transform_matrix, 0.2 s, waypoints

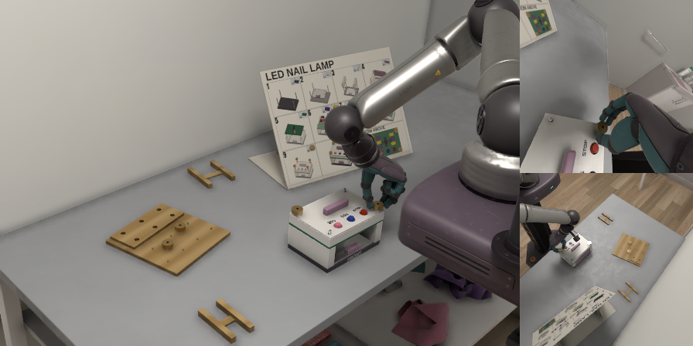R 372 -120 111, 0 -1 -100, -37 -93 1, 20, tips 16 28 125, 24 63 125, 7 62 125, -10 43 56, -22 42 51. Base. Camera -357 961 891, 62 -61 -49, -69 -73 3
matrix: 0.927 -0.375 0.001 0.372 -0.375 -0.927 -0.006 -0.120 0.003 0.005 -1.000 0.111; gripper: 0.020; thumb: 0.016 0.028 0.125; index: 0.024 0.063 0.125; middle: 0.007 0.062 0.125; ring: -0.010 0.043 0.056; little: -0.022 0.042 0.051
base: 0.000 0.000 0.000

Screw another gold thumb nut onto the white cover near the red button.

matrix: 0.837 0.548 0.005 0.372 0.548 -0.837 0.000 -0.120 0.004 0.003 -1.000 0.113; gripper: 0.028; thumb: 0.016 0.025 0.125; index: 0.024 0.069 0.125; middle: 0.007 0.067 0.125; ring: -0.010 0.042 0.057; little: -0.021 0.041 0.051
